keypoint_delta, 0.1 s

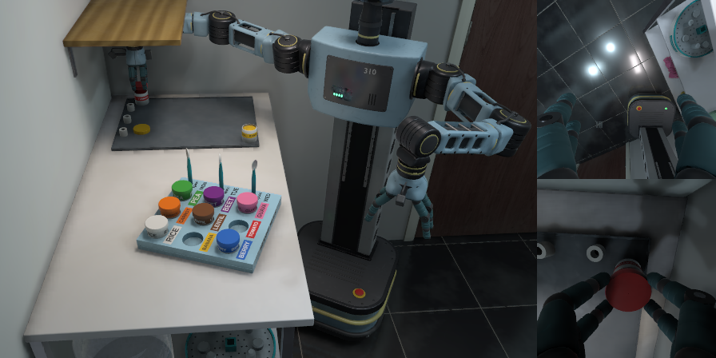R -445 770 1655, 1 100 -1, -15 1 99, 40, tips 19 -26 130, 19 31 131, -19 29 131, -19 -24 131. L 315 727 868, 0 100 0, -91 0 42, 112, tips 19 66 131, 19 -66 131, -19 -66 131, -19 66 131. Base. Camera 1676, 1 58 81, 100 -2 0

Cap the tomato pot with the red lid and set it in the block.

R499500501498501516502500487t500509498i500483497m500484497r500513497 L500500500 B500500500
